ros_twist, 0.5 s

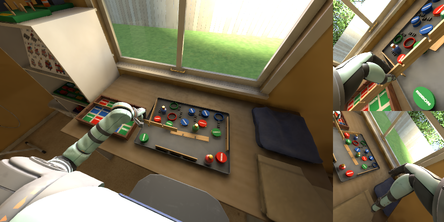R 298 -364 442, -1 0 -100, 92 39 -1, 81, tips 13 -10 103, 18 89 104, 3 90 105. L 405 279 137, 0 -1 -100, -100 0 0, 0, tips 12 -33 105, 17 -45 106, 3 -46 105. Camera 102 25 665, 60 22 -77, 32 -95 -2

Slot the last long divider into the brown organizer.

right_twist: {linear: {x: 0.000, y: 0.001, z: 0.000}, angular: {x: 0.00, y: 0.00, z: 0.00}}
right_gripper: {position: 0.081}
right_thumb: {thumb_x: 0.000, thumb_y: 0.000, thumb_z: 0.000}
right_index: {index_x: 0.000, index_y: 0.000, index_z: 0.000}
right_middle: {middle_x: 0.000, middle_y: 0.000, middle_z: 0.000}
left_twist: {linear: {x: 0.003, y: 0.237, z: 0.001}, angular: {x: -0.04, y: 0.00, z: -0.04}}
left_gripper: {position: 0.000}
left_thumb: {thumb_x: 0.000, thumb_y: 0.000, thumb_z: 0.000}
left_index: {index_x: 0.000, index_y: 0.000, index_z: 0.000}
left_middle: {middle_x: 0.000, middle_y: 0.000, middle_z: 0.000}
